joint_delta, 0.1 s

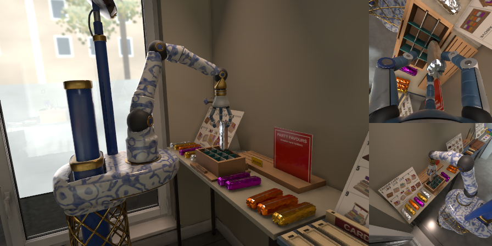R joints -45 22 -50 104 19 62 -12, 484 35 231, 0 0 -100, 100 -1 0, 54, tips 0 -39 147, 29 16 148, -29 16 148. Torso joints 540. Base. Camera -108 -944 449, 36 92 -18, 93 -38 -5

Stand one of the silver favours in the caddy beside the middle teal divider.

R503504512545515437487485i496499499m504499499 B500500500
